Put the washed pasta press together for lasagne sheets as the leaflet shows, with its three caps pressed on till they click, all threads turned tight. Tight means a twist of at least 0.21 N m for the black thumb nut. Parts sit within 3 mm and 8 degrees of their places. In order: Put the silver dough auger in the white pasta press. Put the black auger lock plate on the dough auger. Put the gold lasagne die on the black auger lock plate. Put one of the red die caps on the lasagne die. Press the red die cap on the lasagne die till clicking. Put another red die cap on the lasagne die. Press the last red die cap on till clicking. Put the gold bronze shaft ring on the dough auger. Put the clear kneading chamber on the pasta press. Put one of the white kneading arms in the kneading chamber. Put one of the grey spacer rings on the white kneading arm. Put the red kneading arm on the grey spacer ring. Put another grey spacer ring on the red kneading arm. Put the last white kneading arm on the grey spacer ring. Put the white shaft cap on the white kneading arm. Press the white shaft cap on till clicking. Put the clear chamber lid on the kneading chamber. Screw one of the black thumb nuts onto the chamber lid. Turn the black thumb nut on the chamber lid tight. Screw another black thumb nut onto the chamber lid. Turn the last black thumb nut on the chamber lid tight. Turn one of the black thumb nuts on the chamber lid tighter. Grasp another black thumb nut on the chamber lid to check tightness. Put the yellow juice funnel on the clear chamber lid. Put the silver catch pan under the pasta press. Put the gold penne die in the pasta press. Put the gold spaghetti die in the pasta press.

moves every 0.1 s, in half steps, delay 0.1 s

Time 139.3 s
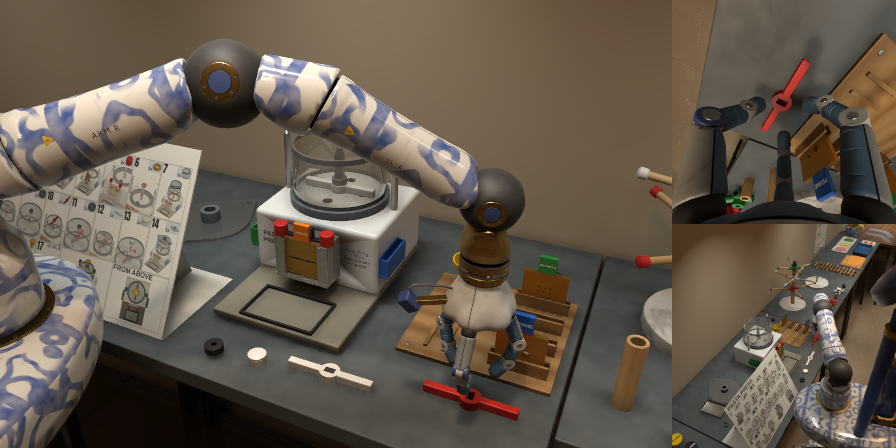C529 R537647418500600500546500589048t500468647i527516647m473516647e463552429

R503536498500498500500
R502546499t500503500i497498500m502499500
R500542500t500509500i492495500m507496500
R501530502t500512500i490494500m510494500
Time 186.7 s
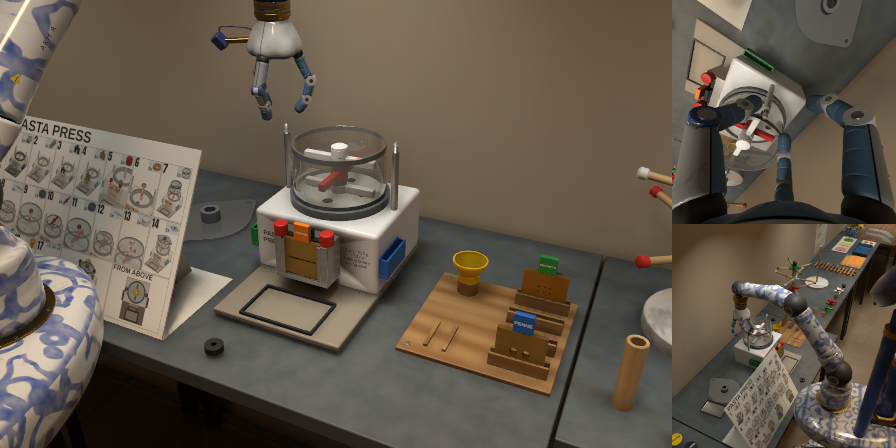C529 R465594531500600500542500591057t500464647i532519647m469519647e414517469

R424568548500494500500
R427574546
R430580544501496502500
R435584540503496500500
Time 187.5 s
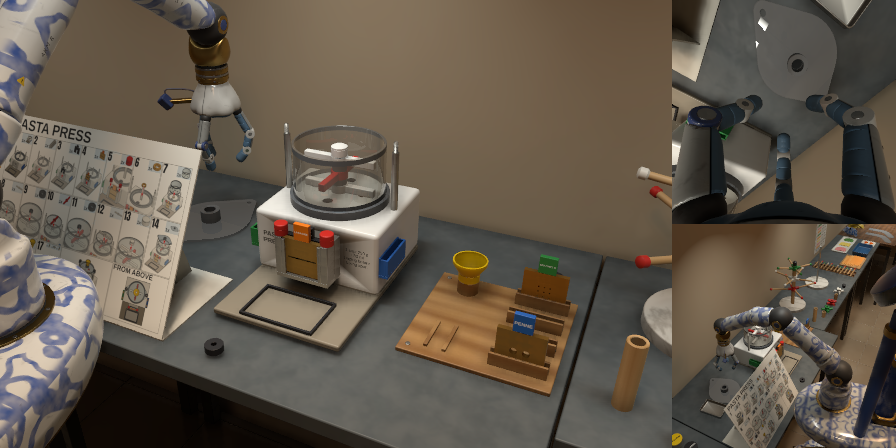C529 R438625548501600500537500593057t500464647i532519647m468518647e406527482

R463578521
R477558513
R489536506
R497516500
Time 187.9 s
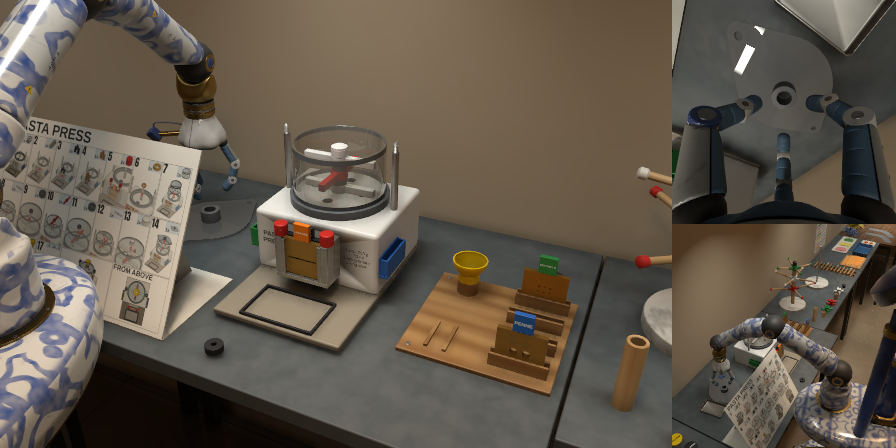C529 R430643553500600500537500593057t500464647i532519647m468518647e404536489

R499506498
hold
hold
hold
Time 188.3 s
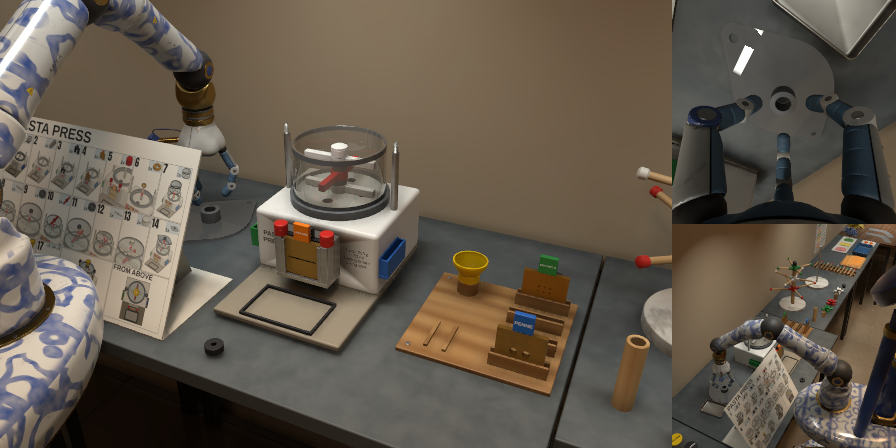C529 R429644553500600501537499593057t500464647i532519647m468518647e404536489

hold
R500510500499500498500
R502522499
R503536500
R502546499500502500500t500503500i497498500m503499500
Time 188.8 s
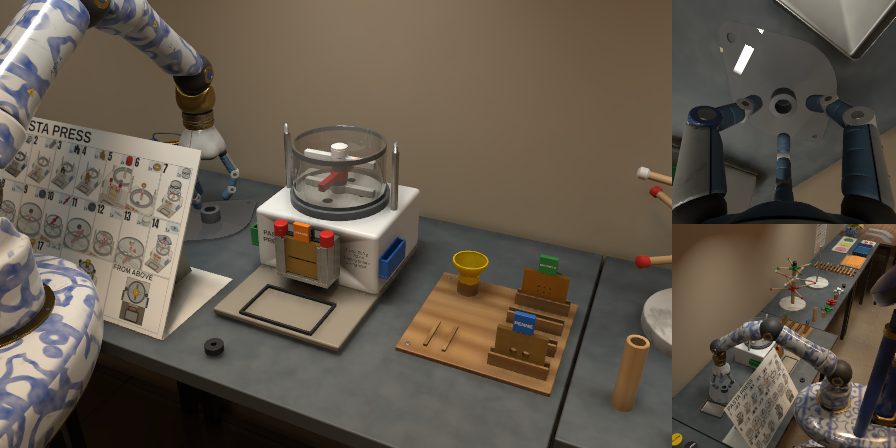C529 R430648553500600500537500593057t500464647i532519647m468518647e404539491

R500542500t500508500i492495500m507496500
R500530500t500506500i495497500m505498500
R500514500t500508498i489494497m511494497
Rt500502500i498499500m502499500
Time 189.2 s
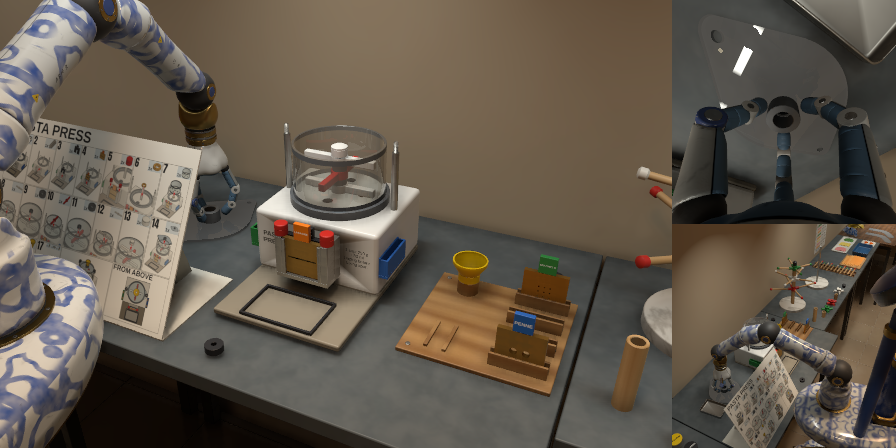C529 R430655553500600500538500593044t500470646i526515647m474515647e405542492

R500500500t500504500i497498500m503498500
Ri502501501m498501501
Rt500504500
Rt500509497i487492495m512493495
Rt500519491i474485485m526485486
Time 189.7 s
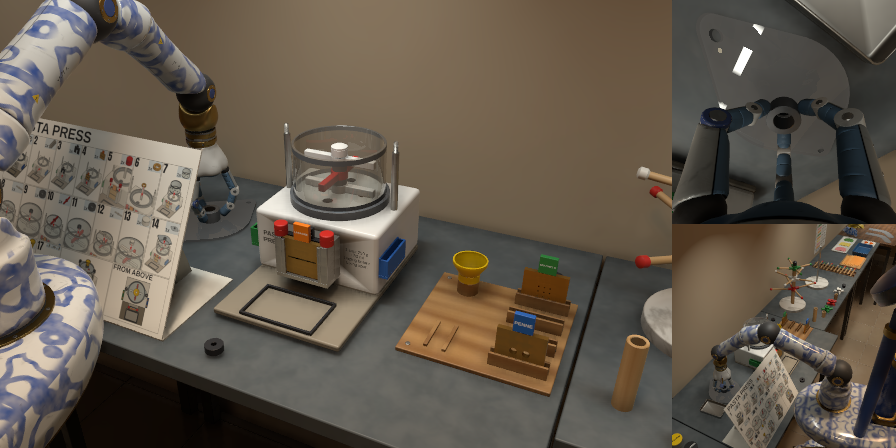C529 R430655553500600500538500593037t500475646i523514647m476514646e405543493

Rt500525486i467481477m533481478
R500494500t500523487i471483480m529483481
R500488500t500521489i473483483m527484483
R500486500t500520490i474483484
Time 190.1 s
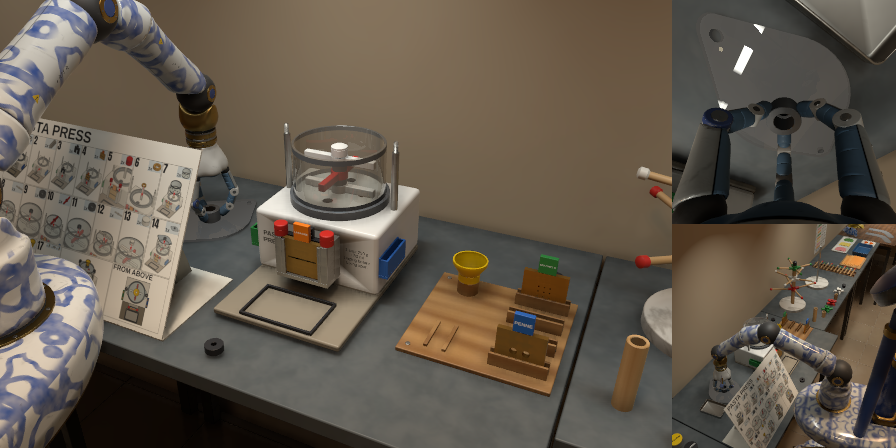C529 R430655553500600500538500593031t500477645i520512645m479513645e405542492

R499486498
R500490500
R500494500
hold
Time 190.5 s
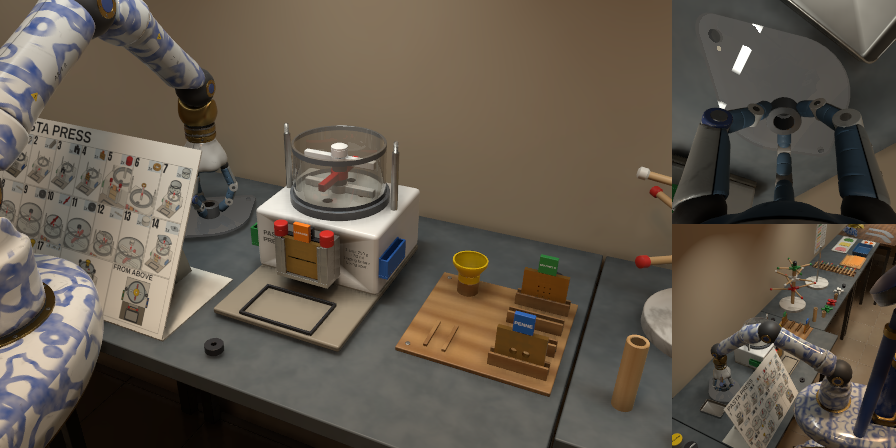C529 R430653553500600500538500593032t500477645i520512645m479513645e405541492

hold
R500486500500498500500
R502470499500494500500m526483484
R501446494500484500500
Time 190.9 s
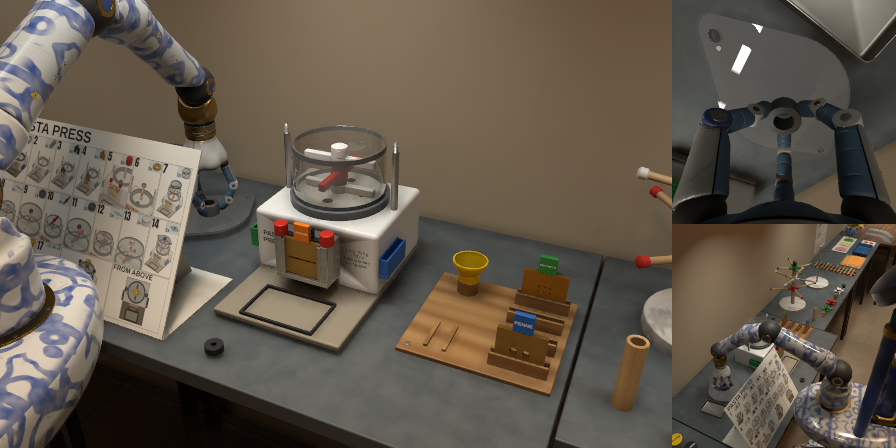C529 R430650553501600500536500593032t500477645i520512645m479512645e405539491

R500428487500472500500
R504408479500462500500
R508398468498456501500
R512394460498452501500
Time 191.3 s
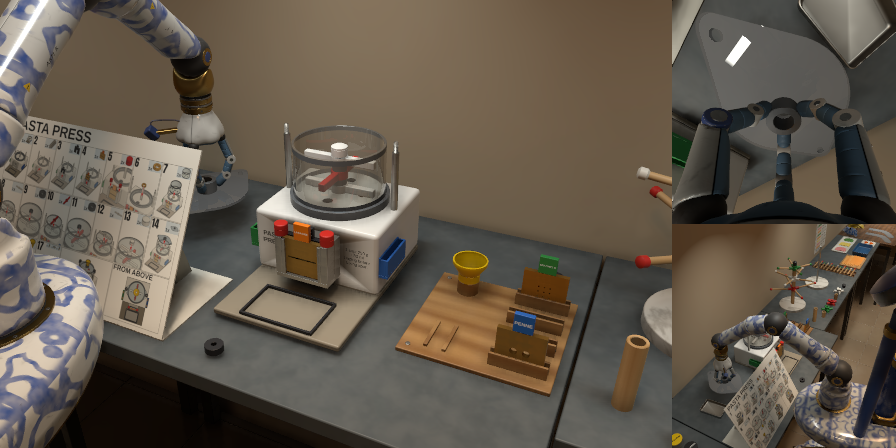C529 R430635549501600500515499599032t500477645i520512645m479512645e405531486

R516396452500452500500
R520398447500452500500
R526402442498454501500
R533408442498452501500
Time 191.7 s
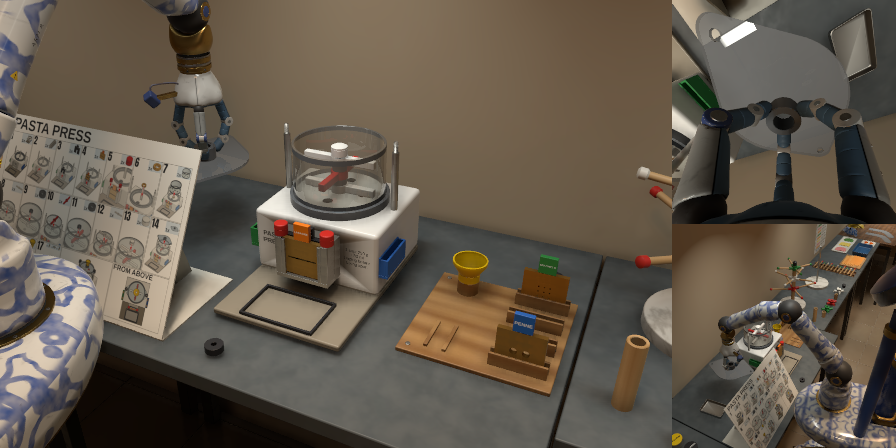C529 R434613539501600501481499598032t500477645i520512645m479512645e406517472

R541414441498452501500
R549416439500452500500
R556420442500454500500
R566428444500454500500i475482484
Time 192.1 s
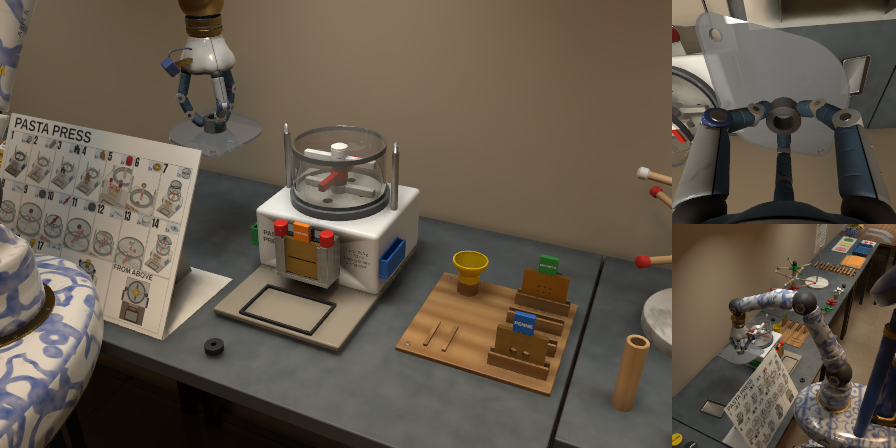C529 R443595527500600501449499586032t500477645i520512645m479512645e407508459

R575436447498452501500
R587444453500452500500
R595456460500454500500
R603468466500452500500i474483483m526482483
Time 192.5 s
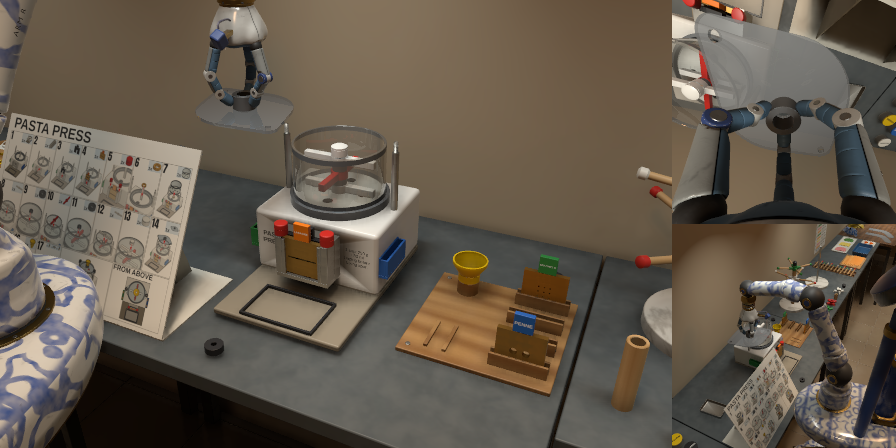C529 R459583516500600501423499564032t500476645i521511645m479512645e411505451

R608480473499452498500
R608494480500454497500
R606508484502454499500t500522489
R595524490502458499500
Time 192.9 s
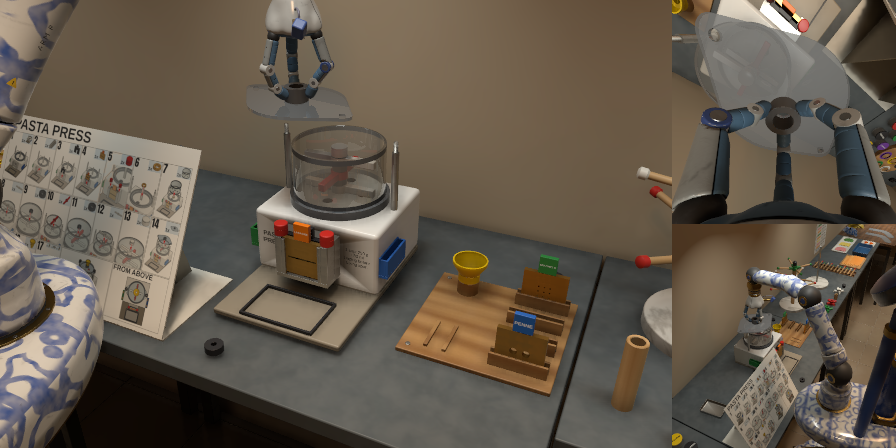C529 R484580511499600501405499530032t500476645i521511645m479512645e427514453

R576536494502464499500
R543534497500476497500
R517526499500486497500
R504514499
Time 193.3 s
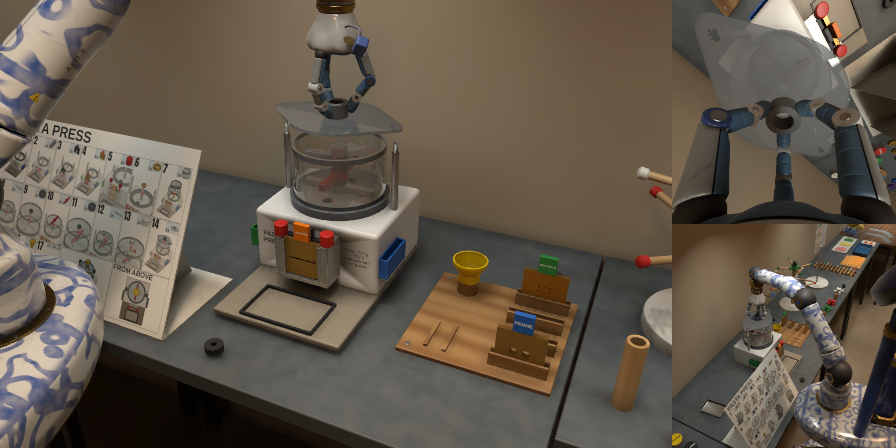C529 R495586510500600501401500512032t500476645i521511645m479512645e434521455

R500506500500498500500
R500500500
hold
hold
R500506500500500497500
